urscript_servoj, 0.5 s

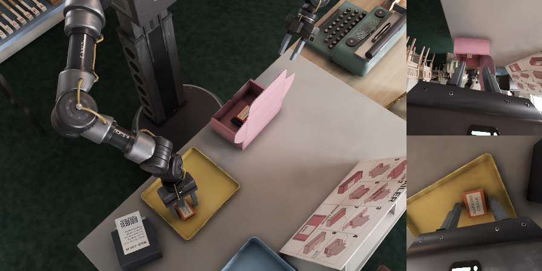R joints 77 52 -112 85 -45 -18 -45, 567 -450 22, 30 -7 -95, -24 -97 0, 63. L joints 70 53 -89 111 -37 7 48, 481 155 157, 8 -74 -67, 99 -2 15, 40. Torso joints 864. Camera 969 -687 1270, -38 32 -87, 72 69 -6
servoj([1.3498, 0.9066, -1.9489, 1.4833, -0.7852, -0.3156, -0.7916]) # right
rq_move(109) # right
servoj([1.2166, 0.9215, -1.5620, 1.9392, -0.6537, 0.1251, 0.8320]) # left
rq_move(162) # left
set_torso([0.864])

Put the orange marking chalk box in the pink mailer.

servoj([1.3450, 0.9078, -1.9496, 1.4859, -0.7786, -0.3198, -0.7929]) # right
rq_move(179) # right
servoj([1.2165, 0.9219, -1.5620, 1.9401, -0.6535, 0.1249, 0.8321]) # left
